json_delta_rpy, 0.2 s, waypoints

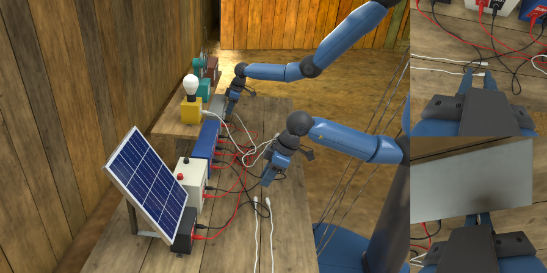R 619 -404 49, 24 0 -97, 0 -100 0, 12. L 437 218 124, 34 0 -94, -1 -100 0, 28. Base. Camera 486 1047 769, 15 -84 -51, -99 -17 -1

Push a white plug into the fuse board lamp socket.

{"right": {"position": {"x": -0.3, "y": 0.8, "z": 0.6}, "rotation": {"roll": 0.0, "pitch": 0.0, "yaw": 0.1}, "grip": 0.30}, "left": {"position": {"x": -0.4, "y": 0.0, "z": 0.2}}, "base": {"forward": 0.1, "left": 0.0, "turn_left": 0.0}}
